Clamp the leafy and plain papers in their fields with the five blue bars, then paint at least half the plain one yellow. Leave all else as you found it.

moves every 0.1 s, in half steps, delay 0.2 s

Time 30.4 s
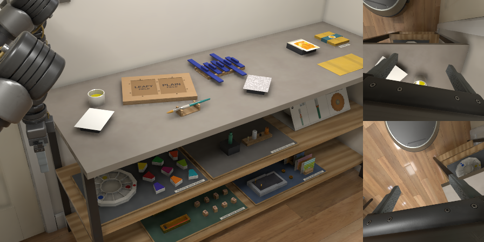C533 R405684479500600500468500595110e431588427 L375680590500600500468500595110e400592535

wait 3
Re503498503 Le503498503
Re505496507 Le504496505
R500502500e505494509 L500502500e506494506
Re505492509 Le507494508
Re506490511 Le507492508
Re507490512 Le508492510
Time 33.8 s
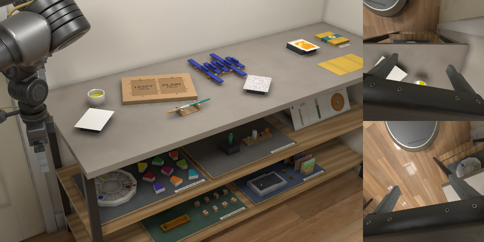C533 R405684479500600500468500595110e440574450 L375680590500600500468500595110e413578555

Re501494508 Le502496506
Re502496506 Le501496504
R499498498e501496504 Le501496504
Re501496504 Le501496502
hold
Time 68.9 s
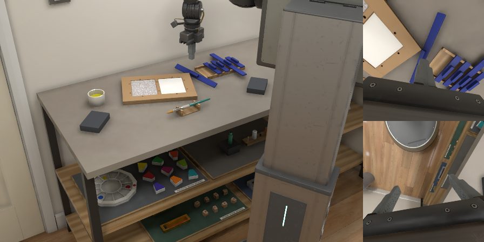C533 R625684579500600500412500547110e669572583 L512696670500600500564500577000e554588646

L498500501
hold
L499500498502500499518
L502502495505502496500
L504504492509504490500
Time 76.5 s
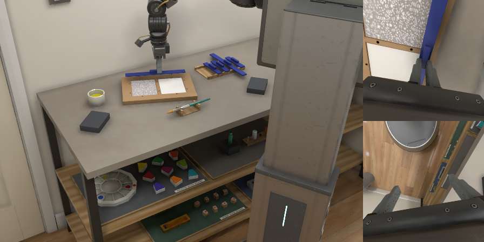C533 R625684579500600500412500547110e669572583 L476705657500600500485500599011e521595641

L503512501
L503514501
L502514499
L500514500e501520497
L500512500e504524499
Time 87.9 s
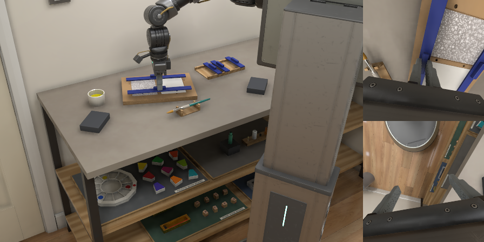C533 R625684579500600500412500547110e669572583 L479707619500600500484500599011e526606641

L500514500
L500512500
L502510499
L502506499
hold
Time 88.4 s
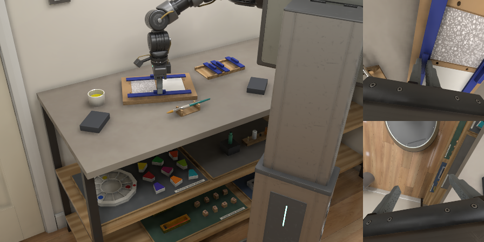C533 R625684579500600500412500547110e669572583 L479711620500600500485500599011e526609640

hold
L500510500
L500514500
L500520500
L500524500500500500500
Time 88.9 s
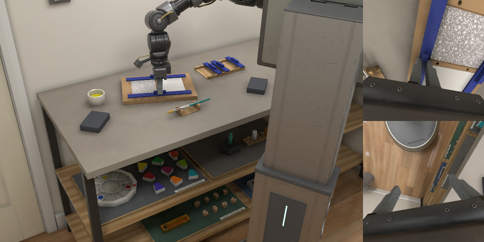C533 R625684579500600500412500547110e669572583 L479711620500600500485500599011e526609640

L500526500
hold
L502518499
L502510499
L502502499
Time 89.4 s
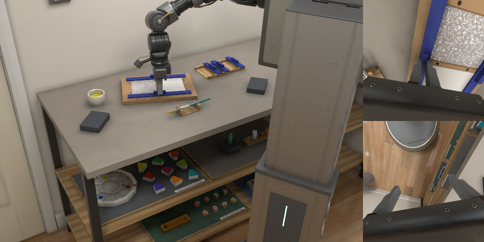C533 R626684578500600500412500547110e669572583 L479711620499600501485499599011e526609640

L502498499
hold
hold
L500496500500500500517
hold
hold
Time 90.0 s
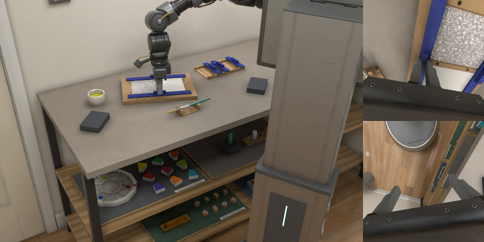C533 R625684579500600500412500547110e669572583 L479711620499600501485499599011e526609640

L501498497
hold
hold
L500490500
L500470500
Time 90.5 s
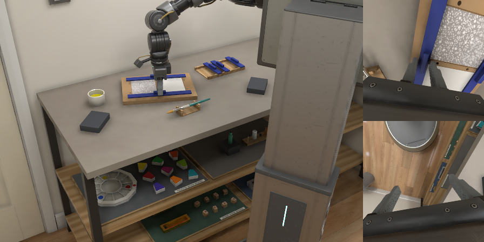C533 R625684579500600500412500547110e669572583 L479710619499600501485499599028e526609640

L509452507497504499507
L523440522497512499500
L537448538500522500500
L551472554500530500500
L557492564500534500500
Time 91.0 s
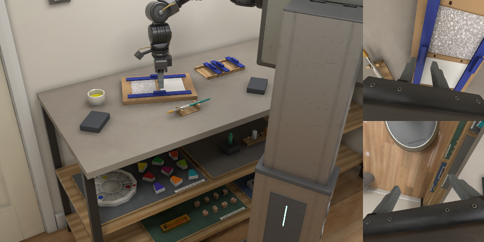C533 R625684579500600500412500547110e669572583 L482699623500600500491500600035e533600643

L557498564500534500500
L559498564500536500500
L559498564500536500500
L559498564500534500500
L559496564500534500500
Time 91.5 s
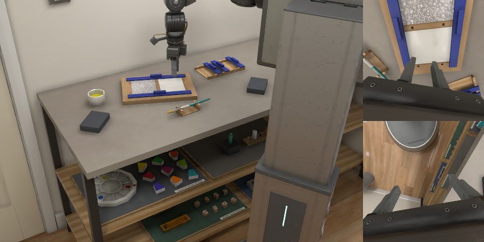C533 R625684579500600500412500547110e669572583 L497697640500600500524500597035e552597645

L559496564500536500500
L559498564500536500500
L559498564500534500500
L557498562502534499500
L557498562502536499500
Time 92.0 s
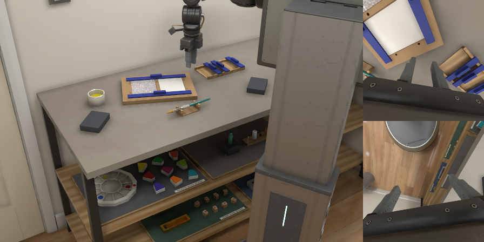C533 R625684579500600500412500547110e669572583 L514696657500600499555501584035e565596644

L559496562500534500500
L556496561500532500500
L553498557500532500500
L542498546500526500500
L529498532502518499500
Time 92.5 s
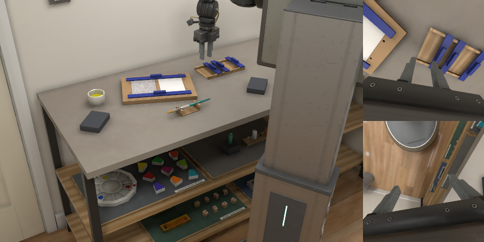C533 R625684579500600500412500547110e669572583 L530696674499600499579501562035e571596642

L518498519502510499500
hold
hold
hold
L500516500
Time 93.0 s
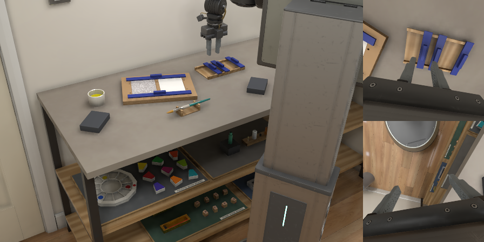C533 R625684579500600500412500547110e669572583 L535695681499600500585501552035e572596642

L500532500
L499544498
L500550500501500497500
L500546500
L499536498
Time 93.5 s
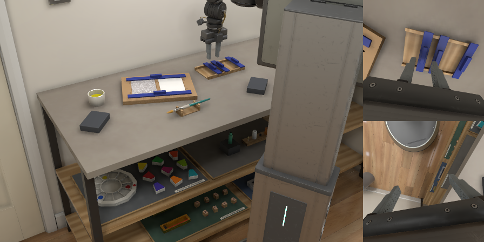C533 R625684579500600500412500547110e669572583 L536703681500600500585500552035e569602642

L502528499
L500522500
L500510500
hold
hold
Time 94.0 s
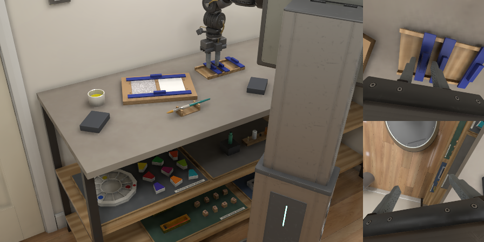C533 R625684579500600500412500547110e669572583 L535712681501600500585499552035e567608641

L501500497500500500465
hold
L500500500
hold
hold
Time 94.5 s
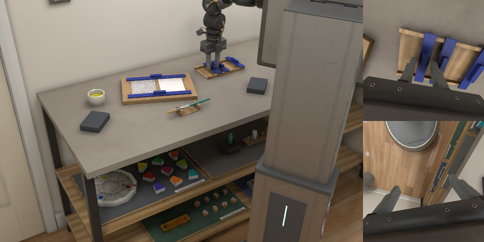C533 R625684579500600500412500547110e669572583 L536712681501600500585499552019e567608641

hold
L500496500
L499480498
L499462498
L494440494501502502500
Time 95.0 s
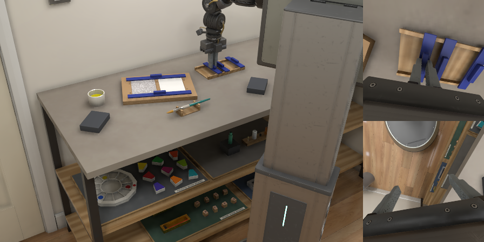C533 R625684579500600500412500547110e669572583 L535710681501600500585499552011e567606641

L482428485501504502500e519446506
L458446466500508500500
L433474450498512501500
L418492445498516501500
L418500443500516500500
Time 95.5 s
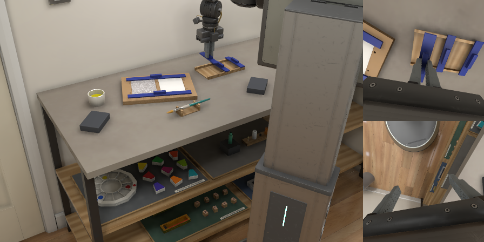C533 R625684579500600500412500547110e669572583 L526696674500600501588500547011e569597643

L416502439500516500500
L418500438500516500500
L419498440500514500500
L419500440498514501500e436502504
L417500441498516501500e425494504
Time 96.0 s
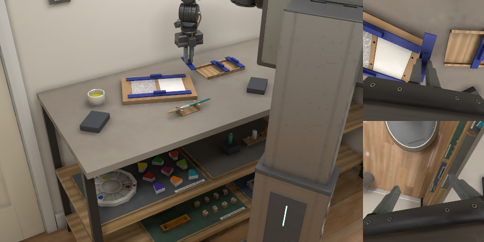C533 R625684579500600500412500547110e669572583 L504696658500600501594500533011e557602644

L417500441500516500500e425502499
L419500440500514500500e422500496
L424502442500514500500e419496493
L441520455500512500500e436512489
L459540468501508502500
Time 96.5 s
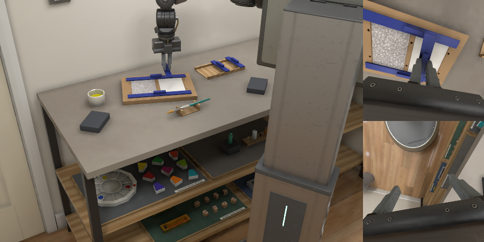C533 R625684579500600500412500547110e669572583 L481697642500600500598500519011e536601644

L480544486
L495534498
L503518501
L502504499500500500500
hold
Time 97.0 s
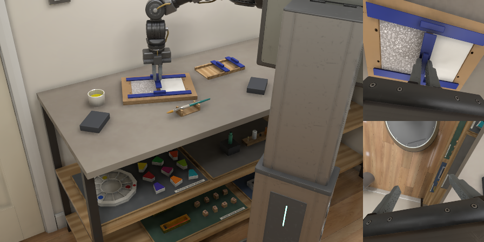C533 R625684579500600500412500547110e669572583 L476706638500600501599500516011e529608641

hold
L500504500
L502510499497500499500
L502516499
L499516498
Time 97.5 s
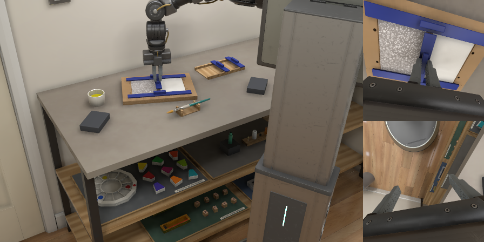C533 R625684579500600500412500547110e669572583 L476707638500600500599500516011e529609641

L500514500
L500512500
L499508498
L500506500
hold
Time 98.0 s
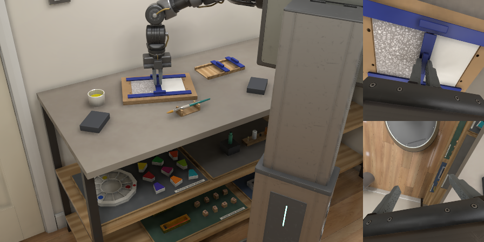C533 R625684579500600500412500547110e669572583 L476711638500600499599500516011e528612640

hold
hold
L502508499
L502512499
L502518499
L500524500
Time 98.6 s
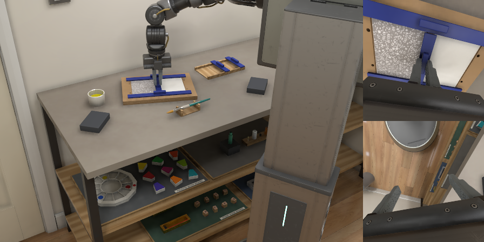C533 R625684579500600500412500547110e669572583 L476711638500600500599500516011e528612640

L500526500
L502526499
L502518499
L502508499
L502502499
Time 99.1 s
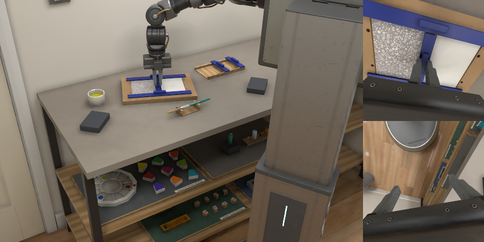C533 R625684578500600500412500547110e669572583 L476711638500600500599500516011e528612640

L502496499
hold
hold
L502498499500500500500
hold
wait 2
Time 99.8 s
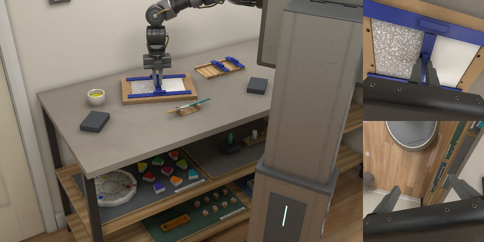C533 R625684579500600500412500547110e669572583 L476711638500600500599500516011e529612640

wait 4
L500498500500500500517
hold
hold
hold
L499496498
L501478497
L504458501500500500507
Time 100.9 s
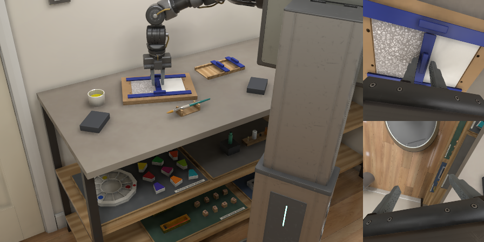C533 R625684579500600500412500547110e669572583 L476711638500600500599500516028e529612640

L517442511500498500500
L536438523500494500500
L559460540500490500500
L575484554500488500500
L581496558498488501500
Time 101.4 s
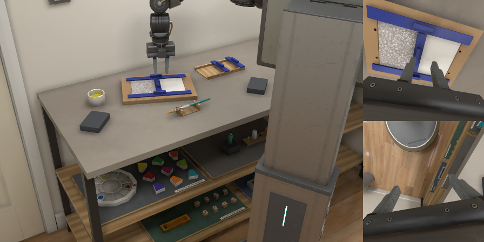C533 R625684579500600500412500547110e669572583 L483698643500600501598500520035e537601644

L583498559500488500500
L582496557500486500500
L582496557500486500500
L585496559499486498500
L583496559500486500500
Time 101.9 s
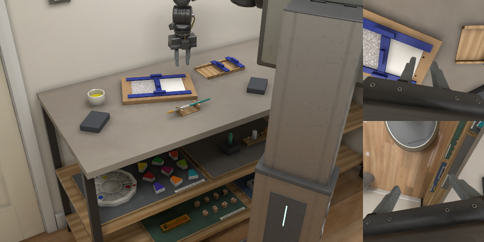C533 R625684579500600500412500547110e669572583 L506697659500600500595500532035e556596645

L583498559500488500500
L581498560502488499500
L583496559502486499500
L580496556500486500500
L574496552500488500500
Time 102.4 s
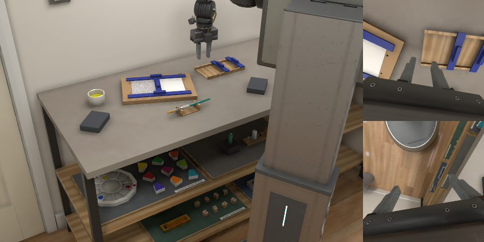C533 R625684579500600500412500547110e669572583 L529696675500600500590500544035e568592643

L563496545500490500500
L546498532500494500500
L529500521502496499500
L514500510
hold
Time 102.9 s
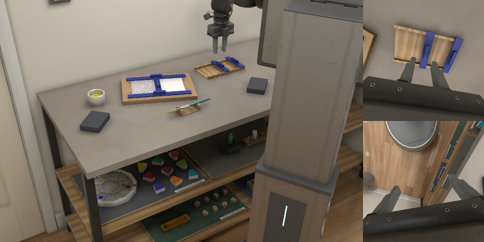C533 R625684579500600500412500547110e669572583 L544695686500600500586500551035e572591643

L500498500500500500500
hold
L499500498
L499504498
L499516498
L499532498
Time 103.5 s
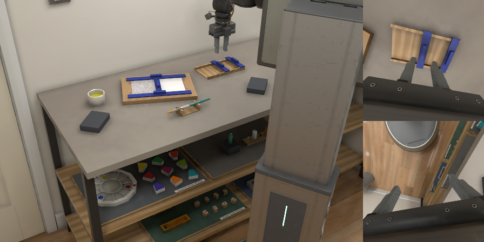C533 R625684579500600500412500547110e669572583 L545696686500600500586500551035e572591643

L497546499500498500500
L498550501
L500546500e490546495
L502538499
L501528497
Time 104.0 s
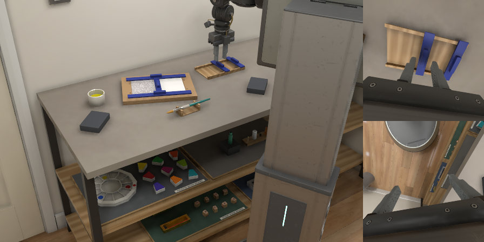C533 R625684579500600500412500547110e669572583 L544707686500600500585500552035e569601642

L500520500
L500510500
hold
hold
L500500500500500500465
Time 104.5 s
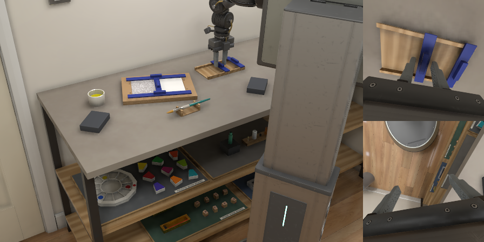C533 R625684579500600500412500547110e669572583 L544712686500600500585500552035e567605642

hold
hold
hold
hold
hold
L501494497
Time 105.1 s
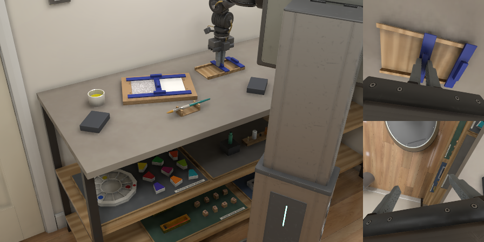C533 R625684579500600500412500547110e669572583 L544712686500600500585500552011e567605642

L499476498
L497456499
L490434495
L476428485500504500500
L448450468498508501500
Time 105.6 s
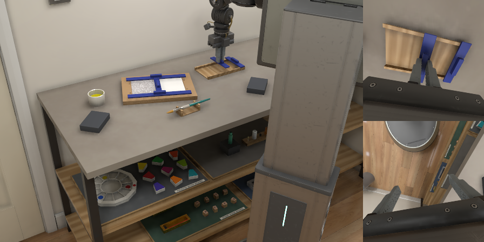C533 R625684579500600500412500547110e669572583 L543703686500600500585500552011e570598642

L420478456498508501500
L406494451500510500500
L407502449499510498500
L409502448500510500500
L410498450498510501500
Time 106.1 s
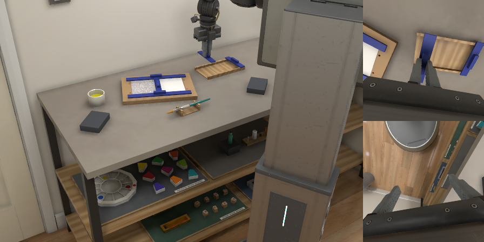C533 R625684579500600500412500547110e669572583 L523696674501600500589500545011e565595644

L411498449498510501500
L407500449500512500500
L408500450500512500500
L407500449500510500500
L410500450500510500500
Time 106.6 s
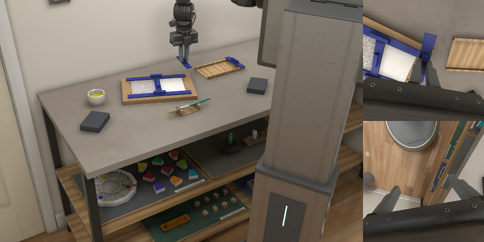C533 R625684579500600500412500547110e669572583 L498696661500600500594500535011e549599645

L411500449500510500500
L411498449500510500500
L410498450500510500500
L408500450500510500500e412492479
L410500450501510502500e406484476
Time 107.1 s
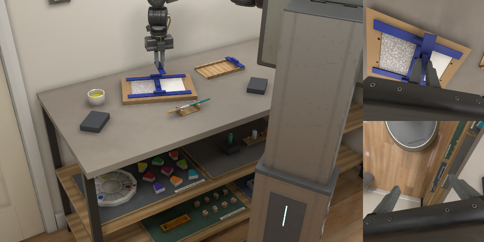C533 R625684579500600500412500547110e669572583 L472696647500600499597500526011e527604642

L410498450500510500500e414498467
L415504452500510500500e418510462
L431522461500508500500
L454540474501506502500
L479542489e477538478
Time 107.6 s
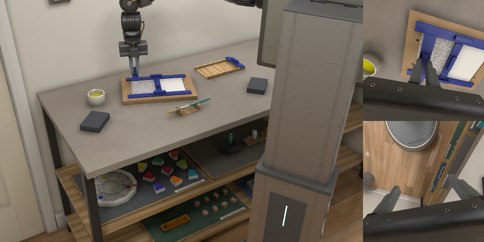C533 R625684579500600500412500547110e669572583 L449699635500600499599500517011e504604633

L495532498
L502516499500500500500
L502504499
hold
hold
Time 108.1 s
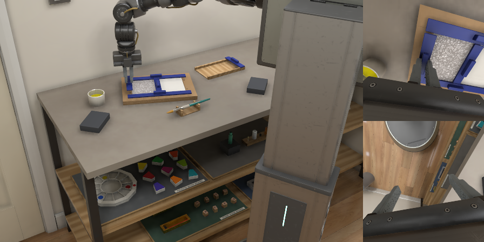C533 R625684579500600500412500547110e669572583 L446706633500600500599500515011e500610629

L503506501
L503512503
L501514502
L500514500
L500514500
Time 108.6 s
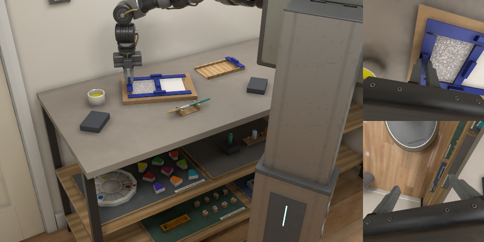C533 R625684579500600500412500547110e669572583 L447708634500600500599500516011e500611629

L500512500
L502510499
L500508500
hold
hold
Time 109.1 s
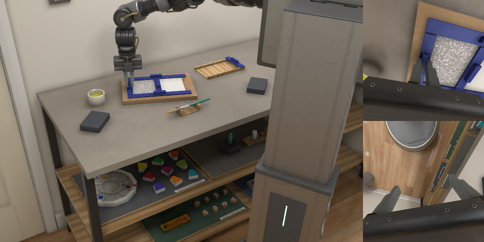C533 R625684579500600500412500547110e669572583 L447711633500600499599500516011e499613627

L500506500
L500512500
L500518500
L500522500500500500500e502522493
L500524500e502526493
L501526502e504522494
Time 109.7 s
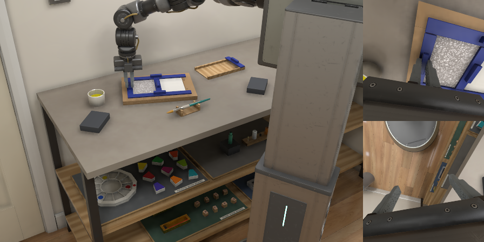C533 R626684578500600500412500547110e669572583 L447711633500600500599500516011e499614627

L501518502e508514499
L501508502
L501500502
L500496500
hold
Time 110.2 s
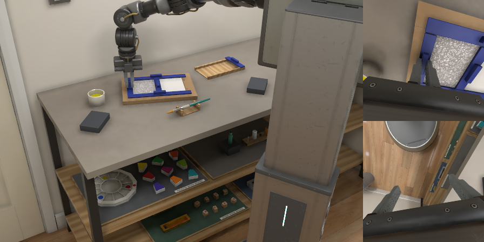C533 R625684579500600500412500547110e669572583 L447711633500600500599500516011e501615627

hold
L500496500500500500517
hold
L500496500
hold
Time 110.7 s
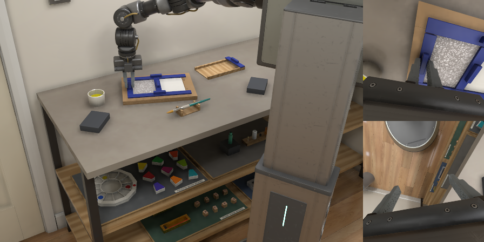C533 R625684579500600500412500547110e669572583 L447711633500600500599500515028e501615627

L500496500
L500480500
L504460501500500500507
L518444508500498500500
L537438521500496500500e539452537
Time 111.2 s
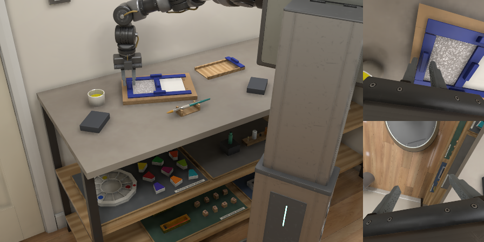C533 R625684579500600500412500547110e669572583 L447706634500600500599500516028e502612629

L564458534500494500500e558452543
L584482544500492500500
L590496550500492500500
L591498552500492500500
L590498548499492498500
